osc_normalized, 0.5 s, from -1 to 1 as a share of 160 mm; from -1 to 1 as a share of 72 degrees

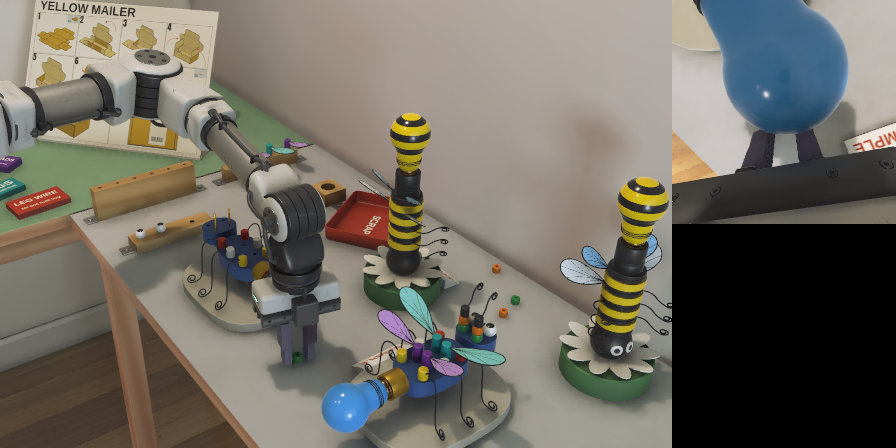R 609 -267 775, -1 0 -100, 97 -26 -1, 22. Base. Camera 134 -984 1493, 52 69 -51, 80 -60 0

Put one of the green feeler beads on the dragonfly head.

[-0.002, -0.001, 0.034, 0.000, 0.000, 0.000, 1.00, 0.000, 0.000, 0.000]
